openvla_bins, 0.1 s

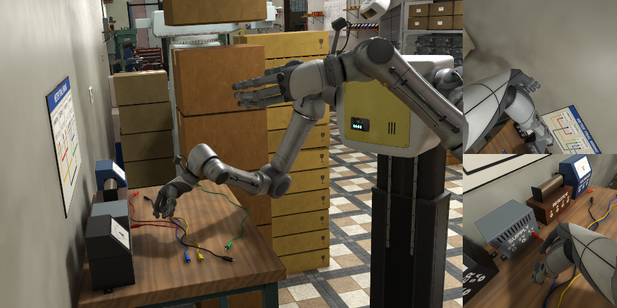R -223 202 1486, -27 90 -35, -63 11 77, 11, tips 17 31 122, 18 71 123, 7 47 80, -11 43 71. L 50 -158 994, -80 -4 60, 54 -47 69, 104, tips 9 10 133, 25 -112 135, 7 -113 135, -11 -113 131. Base. Camera 656, -6 -96 -27

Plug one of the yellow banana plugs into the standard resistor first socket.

139 130 121 131 113 127 28 128 128 128 128 128 128 128 128 128 128 128 128 128 128 128 128 128 128 255 128 128 128 128 128 128 128 128 128 128 128 128 128 128 128
